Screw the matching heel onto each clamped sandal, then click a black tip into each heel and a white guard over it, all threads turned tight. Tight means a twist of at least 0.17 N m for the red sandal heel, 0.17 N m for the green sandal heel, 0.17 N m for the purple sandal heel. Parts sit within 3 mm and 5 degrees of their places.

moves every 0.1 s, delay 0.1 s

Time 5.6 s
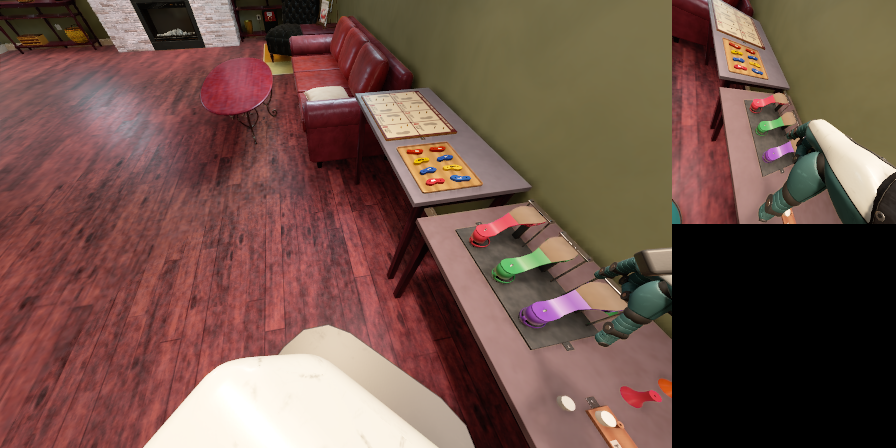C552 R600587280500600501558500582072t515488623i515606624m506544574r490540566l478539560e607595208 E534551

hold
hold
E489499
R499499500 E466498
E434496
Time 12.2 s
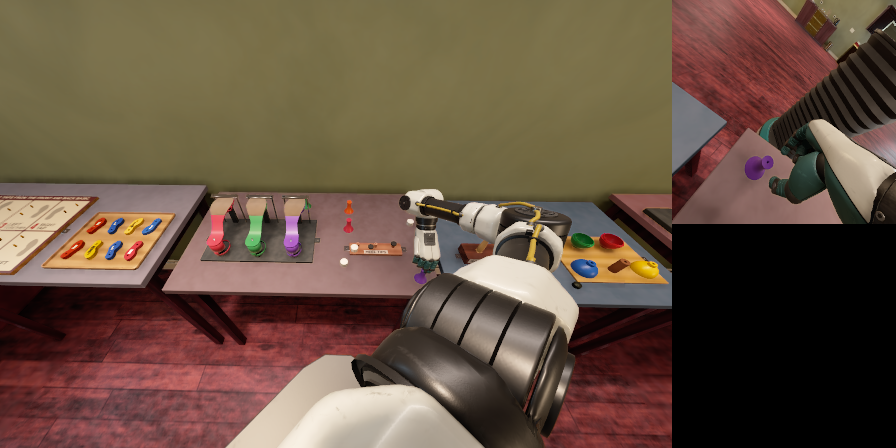C547 R576667359500600501498501400022t515521625i515572625m506544574r490540566l479539559e586579315 E456546

hold
R500499499500500499500
hold
hold
hold
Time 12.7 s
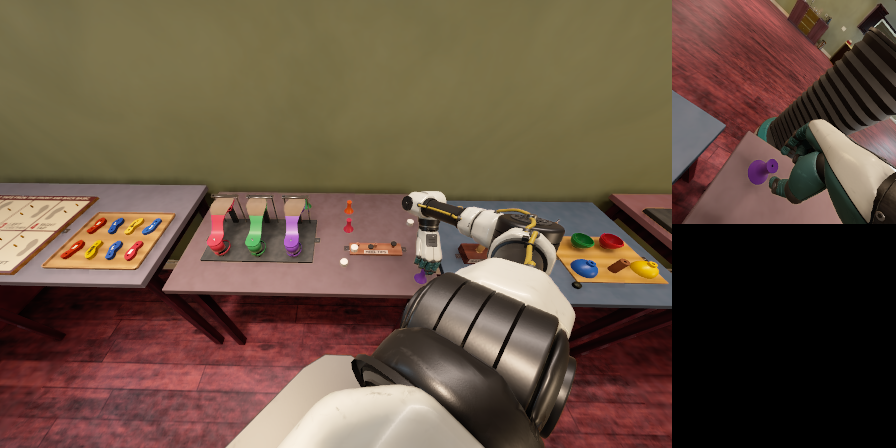C547 R577668359500600500496500400022t515521625i515572625m506544574r490540566l479539559e584583315 E456546

hold
hold
R499497498
R498496497
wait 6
R500501498
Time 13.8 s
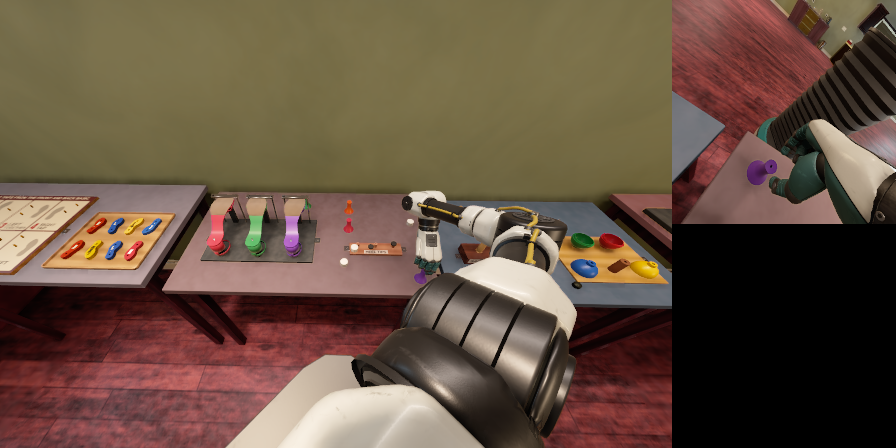C547 R577668359500600500496500400022t515521625i515572625m506544574r490540566l479539559e585582315 E456546

R501506498
R501512498
R500515499
R499515498
R499511498
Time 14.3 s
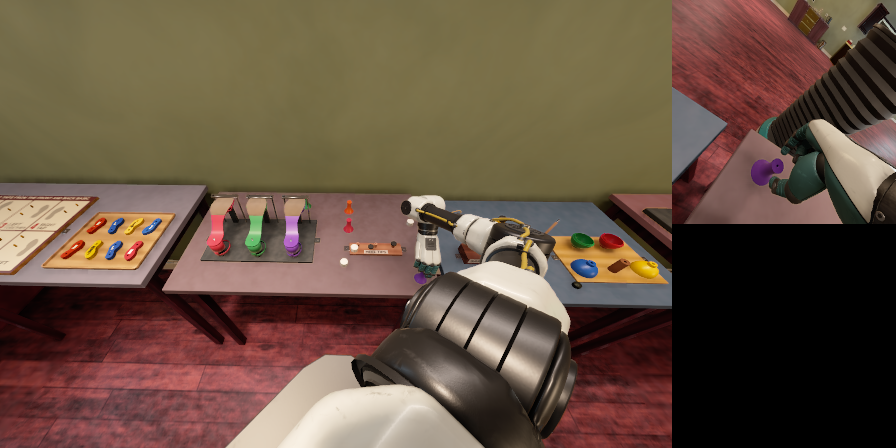C547 R577674358500600500495500400022t515521625i515572625m506544574r490540566l479539559e582590313 E456546

R499506499
R499501499
hold
hold
Rt500507500i500496500
hold
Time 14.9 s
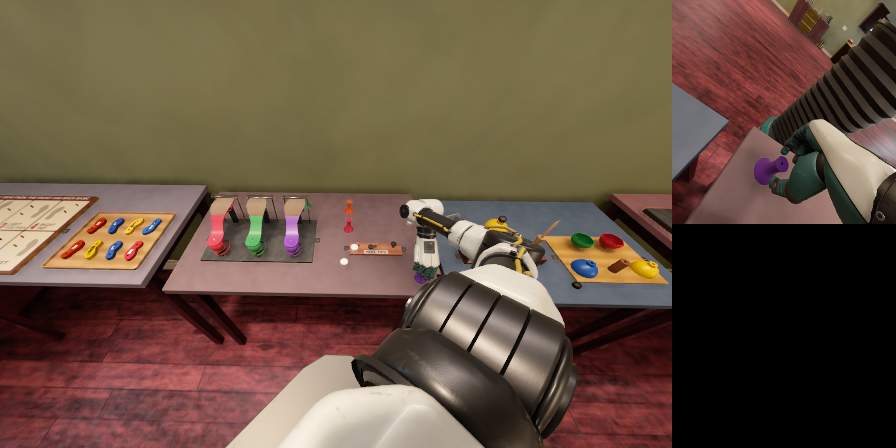C547 R577676358500600500496500400022t515521625i515572625m506544574r490540566l479539559e580593313 E456546

Rt500507500i500496500
Rt500505500i500496500
Rt500505500i500496500
Rt500505500i500496500
Rt500505500i500496500
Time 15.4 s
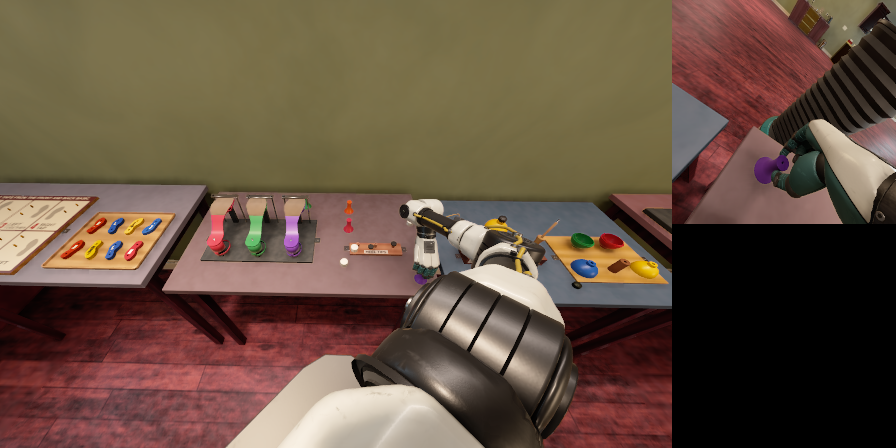C547 R577676358500600500496500400009t515531625i515565625m506544574r490540566l479539560e580593313 E456546

Rt500501500i499500500
Rt501506498i501494498m500500499r500500499l500500499
Rt501511496i502489497m500500497r500500497l500500497
Rt501515495i502486496
Ri502486496m500500497r500500497l501500497
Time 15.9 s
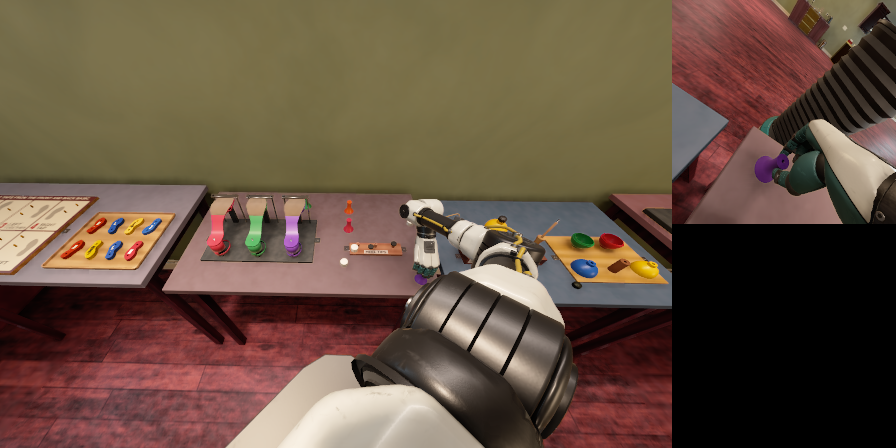C547 R577676358500600500496500400005t515534624i516564625m506544573r490540565l479540558e580592313 E456546

Ri502486495m500500497r500500497l501501498
Rt501508498i501492498m500500497r500500497l501501498
Rm500500497r500500497l500500498
Rm500500497r500500497l500500498
Rm500500497l500500498
